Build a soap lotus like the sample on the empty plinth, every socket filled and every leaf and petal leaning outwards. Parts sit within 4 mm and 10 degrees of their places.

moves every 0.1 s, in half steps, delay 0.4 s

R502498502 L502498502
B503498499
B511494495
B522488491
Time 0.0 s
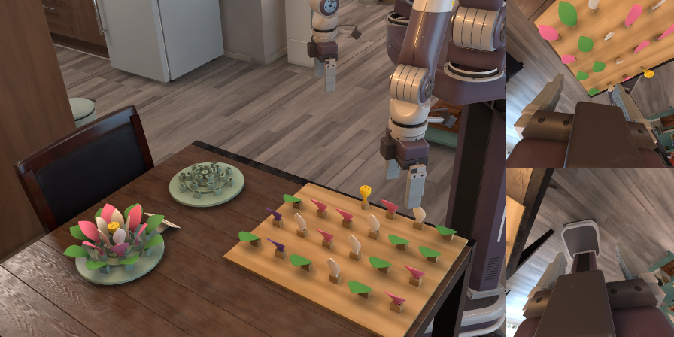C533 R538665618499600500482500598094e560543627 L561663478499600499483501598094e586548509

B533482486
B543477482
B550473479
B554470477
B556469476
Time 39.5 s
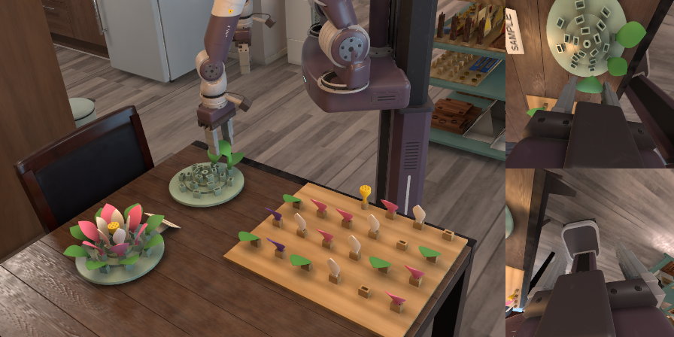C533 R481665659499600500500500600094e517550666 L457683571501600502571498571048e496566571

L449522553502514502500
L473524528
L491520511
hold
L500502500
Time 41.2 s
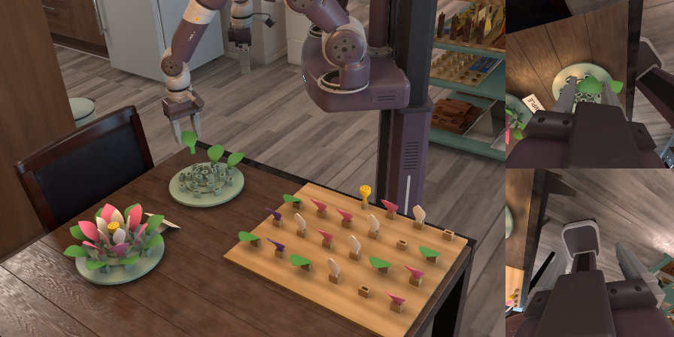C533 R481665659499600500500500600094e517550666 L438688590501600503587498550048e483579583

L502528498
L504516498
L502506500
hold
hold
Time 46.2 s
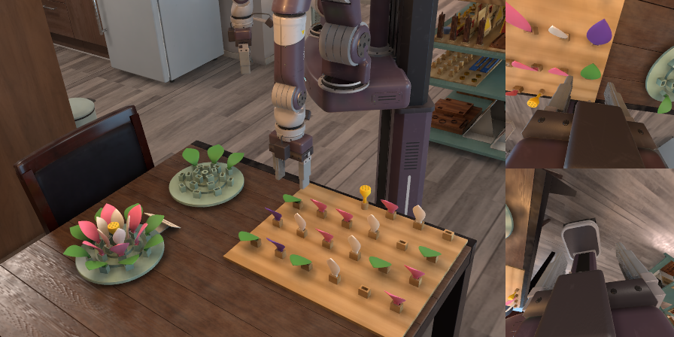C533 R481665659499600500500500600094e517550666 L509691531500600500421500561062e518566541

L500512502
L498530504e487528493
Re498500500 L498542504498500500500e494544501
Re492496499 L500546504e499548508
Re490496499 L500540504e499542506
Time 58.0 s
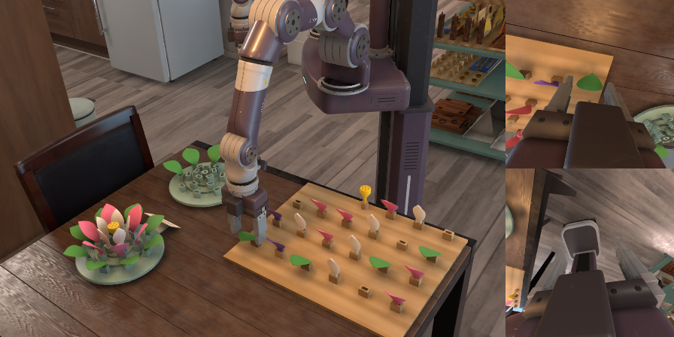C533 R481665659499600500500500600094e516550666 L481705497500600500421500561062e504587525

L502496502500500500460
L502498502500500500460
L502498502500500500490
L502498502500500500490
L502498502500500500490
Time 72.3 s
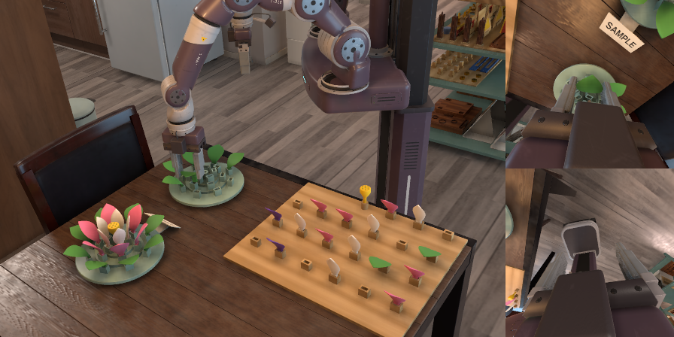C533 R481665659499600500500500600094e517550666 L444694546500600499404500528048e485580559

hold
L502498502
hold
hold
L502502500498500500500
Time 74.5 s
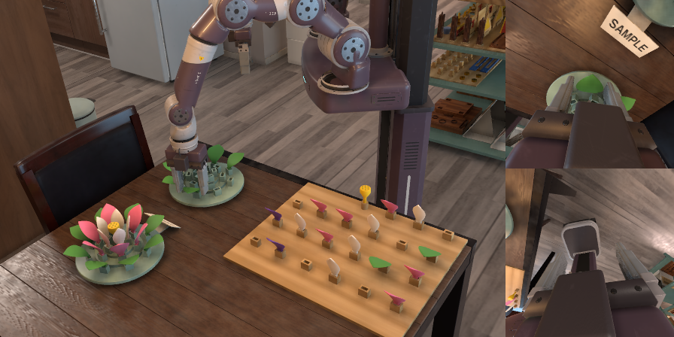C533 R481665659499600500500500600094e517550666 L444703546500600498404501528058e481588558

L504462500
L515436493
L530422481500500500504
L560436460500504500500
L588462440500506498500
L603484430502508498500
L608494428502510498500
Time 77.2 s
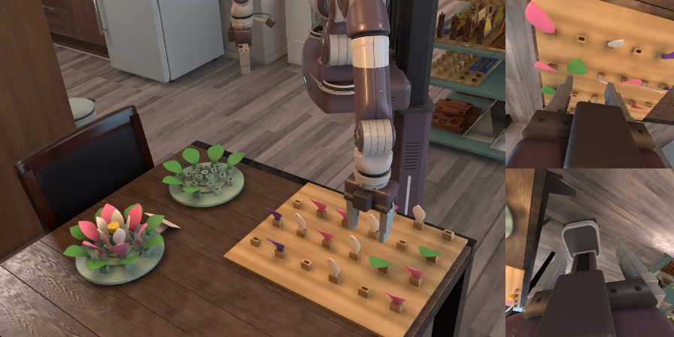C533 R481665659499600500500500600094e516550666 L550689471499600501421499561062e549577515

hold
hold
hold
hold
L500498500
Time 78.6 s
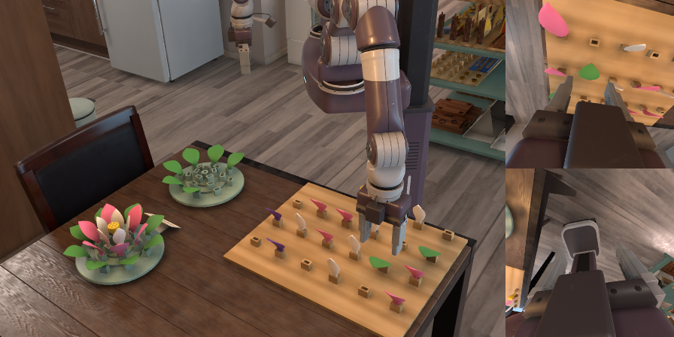C533 R481665659499600500500500600094e516550666 L551694470500600500421500561062e550582512

L502518502
L502504502
hold
L500498502498500500460
L500498500498500500460
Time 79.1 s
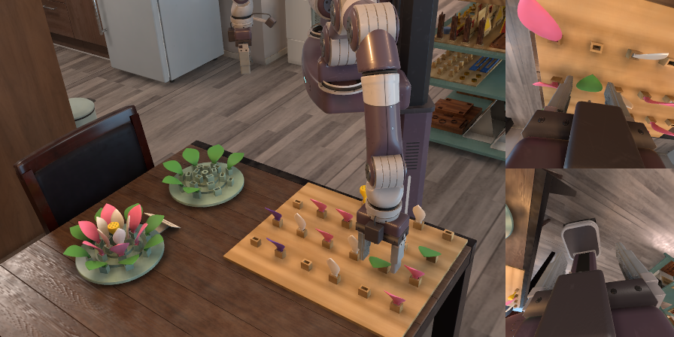C533 R481665659499600500500500600094e516550666 L551705469500600499421501561062e550590508

L500498502500500500460
L500498502500500500490
L500498502500500500490
L500498502500500500490
hold
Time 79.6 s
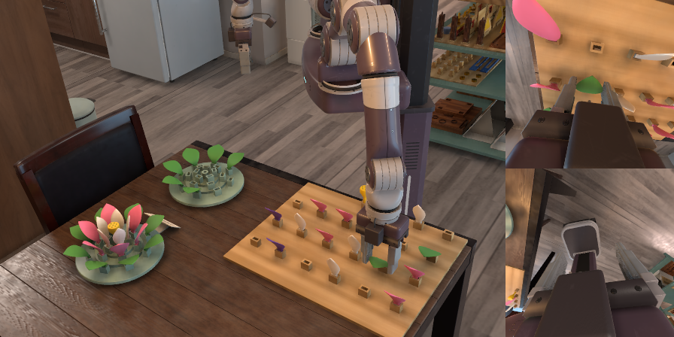C533 R481665659499600500500500600094e516550666 L551705469501600499421501561048e550590509

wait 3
L500482500
L500462500
L500438502
L497422506
L482408518
L462408535502496500500
L436438558502484500500
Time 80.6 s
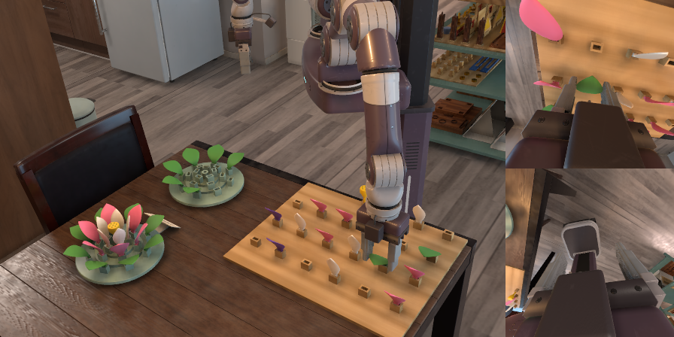C533 R481665659499600500500500600094e516550666 L551700469501600499421501561048e550584511

L416474576502472500500
L407496585502464502500
L405500585502460502500
L405502585502460502500
L405502587502460502500
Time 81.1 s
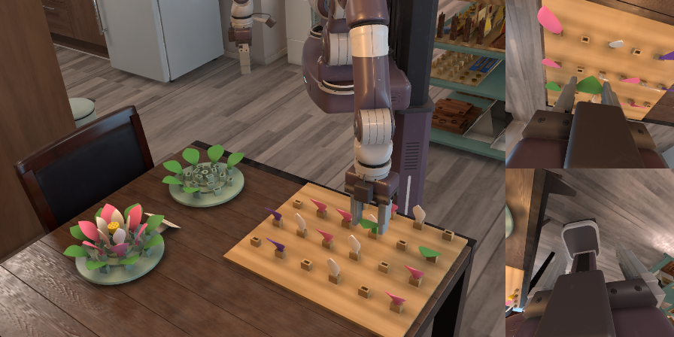C533 R481665659499600500500500600094e516550666 L542681478501600498416502555048e542568523

L403502587500458502500
L405502587500458502500
L405502587502458502500
L405502587502460502500
L405502587502460502500
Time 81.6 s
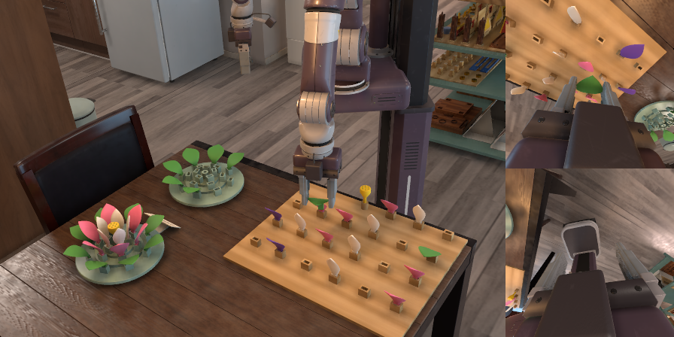C533 R481665659499600501500499600094e517550666 L514682502501600498402502518048e527563534

L405502587502458502500
L405502587502458502500
L405502585502460502500
L407502583502464502500
L410504580502468504500
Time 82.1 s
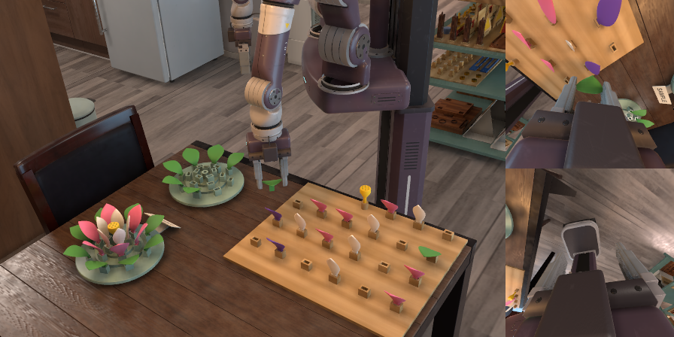C533 R481665659499600500500500600094e517550666 L488683524502600498402501480048e512563547

L427512567502478502500
L449522549502488502500
L473524528
L491520511
L500510502
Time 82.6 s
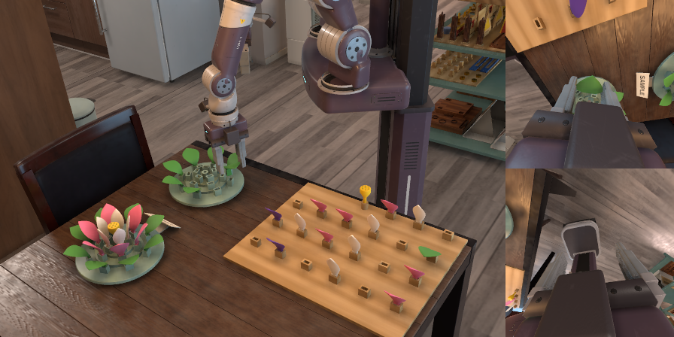C533 R481665659499600500500500600094e517550666 L465684545502600499412501452048e498567558

hold
hold
L502500502
L502502502
L502510500498502500500
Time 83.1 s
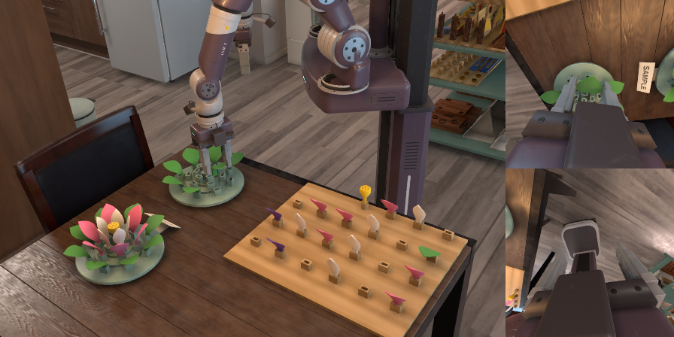C533 R481665659499600500500500600094e517550666 L461688548501600500413500450048e494571559

L502520498498502502500
L502532498498502502500
L502536500
L502528500
L502518500
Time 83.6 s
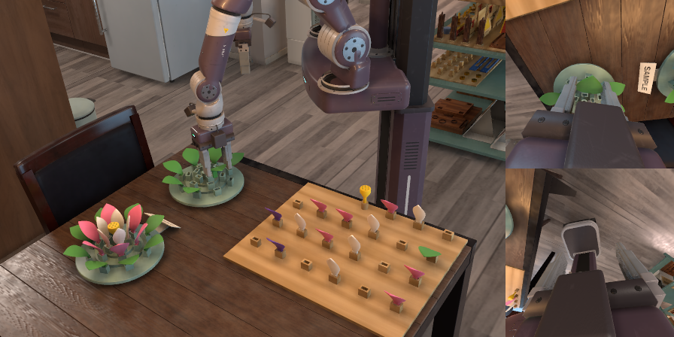C533 R481665659499600500500500600094e517550666 L462691548501600499413500451048e493572559

hold
L502500502
hold
hold
L502502502
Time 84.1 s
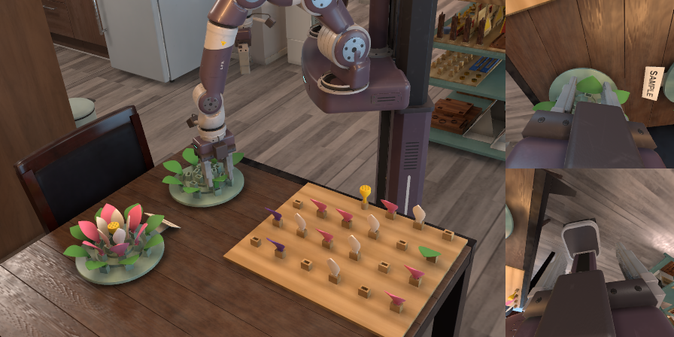C533 R481665659499600500500500600094e517550666 L461698548500600498413499452048e490577558

L502506502
L502510502
L500512500
L500514500
L502516502
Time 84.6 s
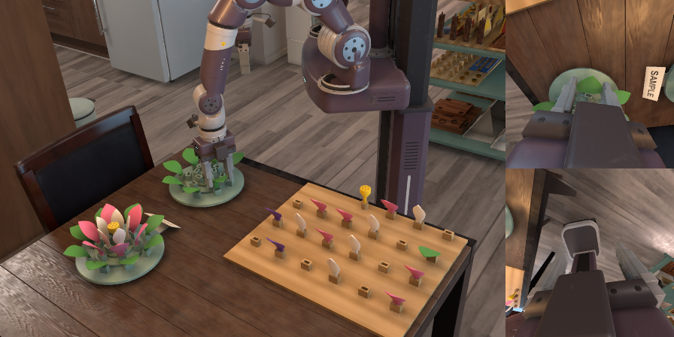C533 R481665659499600500500500600094e517550666 L462699548500600498413499452048e490578558

L502514502
L502508502
hold
L502500500
hold
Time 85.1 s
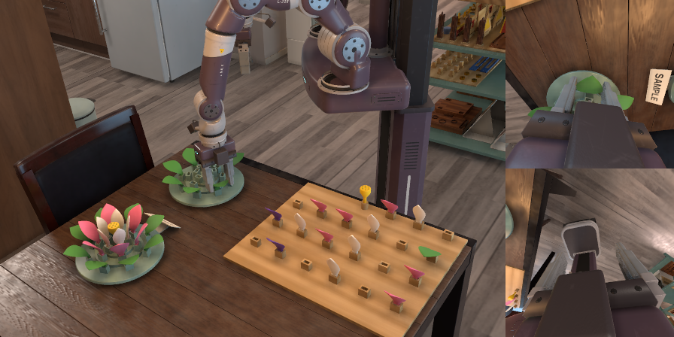C533 R481665659499600500500500600094e517550666 L462703548500600498413499452048e488581558

hold
L502500502500500500510
hold
hold
L500498500
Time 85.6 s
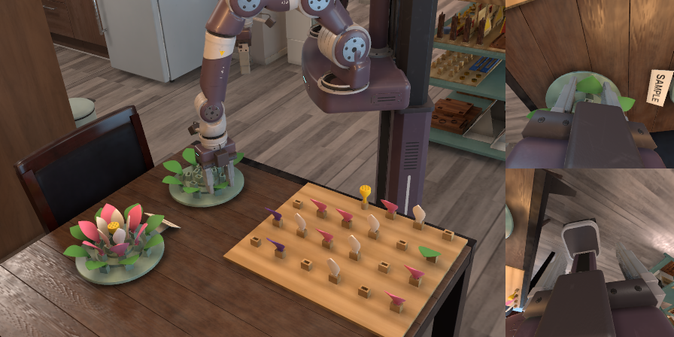C533 R481665659499600500500500600094e517550666 L462703548500600498413499452048e488582557

hold
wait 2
L502480500
L504458498
L517432492
L536420481500502500504
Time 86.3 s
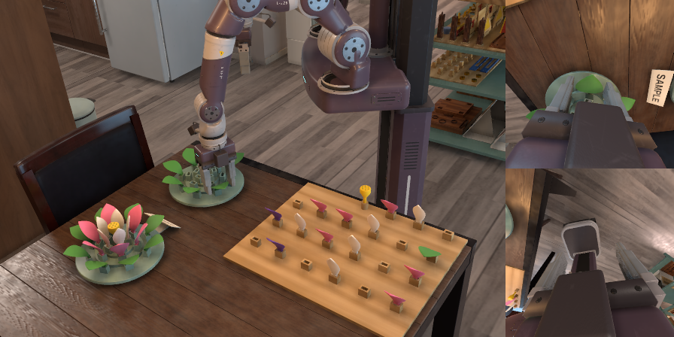C533 R481665659499600500500500600094e517550666 L461703548500600498413499452058e487582557

L568436460500510500500
L598464443500520498500
L613486435500530498500
Re502500500 L615496433500534498500e556480445
L617500433500536498500
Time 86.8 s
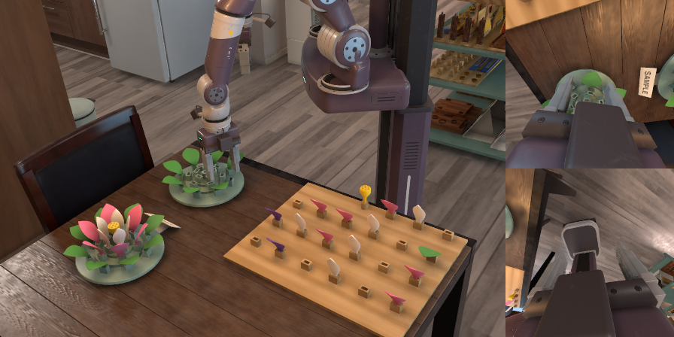C533 R481665659499600500500500600094e517550666 L469688544499600498411498454062e499569557

L617500433500538498500
L617498433500538498500
L617498433500538498500
L615498433498536498500
L615500433498536498500
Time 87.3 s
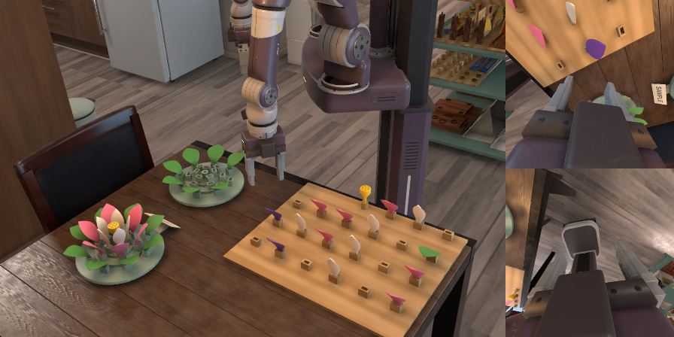C533 R481665659499600500500500600094e517550666 L498687525499600499401498483062e515563543

L617500431498538498500
L617500431500538498500
L617498431498536496500
L617500431498536496500
L615500431498538498500
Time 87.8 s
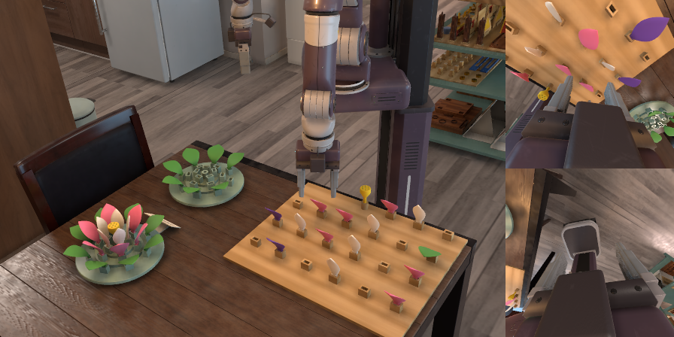C533 R481665659499600500500500600094e517550666 L531687505498600500402498521062e536564531

L615500433498538498500
L615498433498534496500
L611502434498528496500
L592512447498518498500
L568520462498510498500
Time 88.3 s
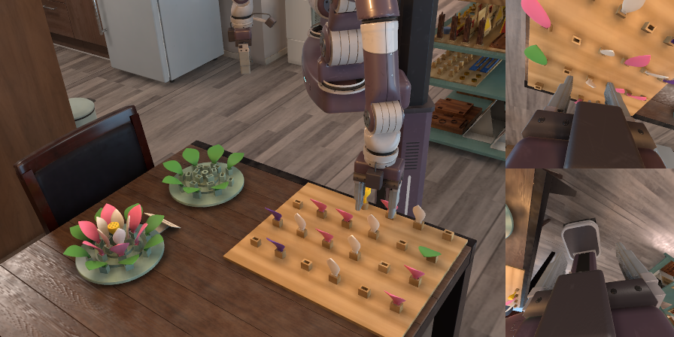C533 R481665659499600500500500600094e517550666 L562687487498600500414498552062e555569523

L538522480
L513520493
L502512500
hold
hold
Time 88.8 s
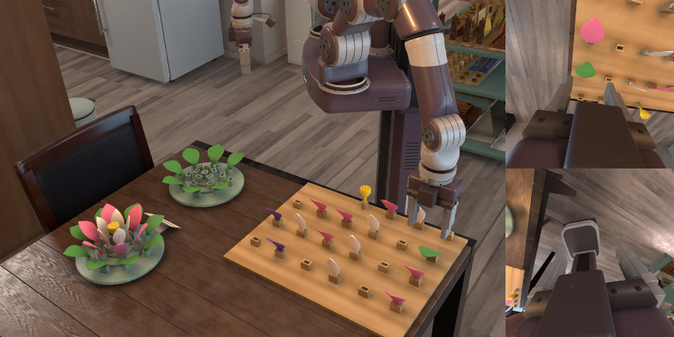C533 R481665659499600500500500600094e517550666 L579690476499600500421499562062e567578517

hold
L500514500
L500530500498500498500
L500544500
L500548500
L500542500
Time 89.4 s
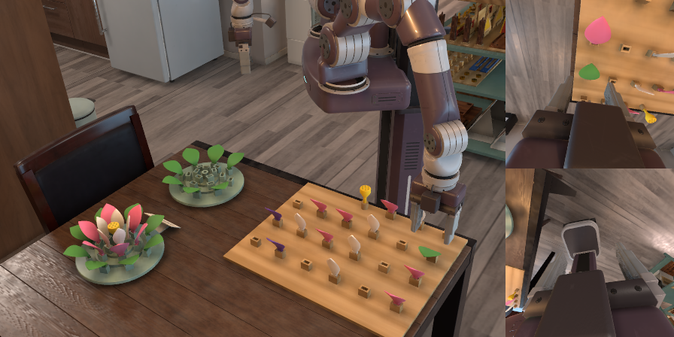C533 R481665659499600500500500600094e517550666 L580693476500600500421500562062e567580516

L500532500
L500518502
hold
hold
L500498502500500500460
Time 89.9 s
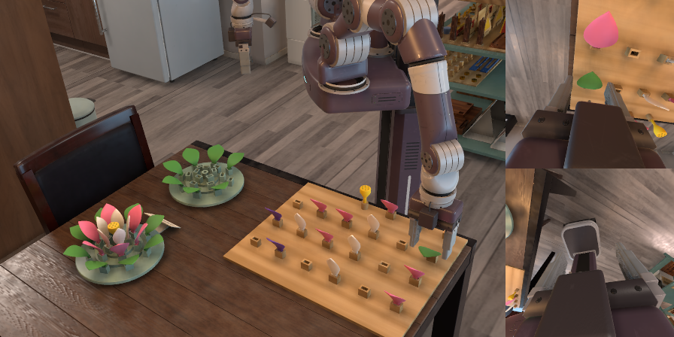C533 R481665659499600500500500600094e517550666 L580704475501600499421501562062e568588512

L500498502500500500460
L500498502500500500460
L500498502498500500490
L500498502498500500490
L500498502500500500490
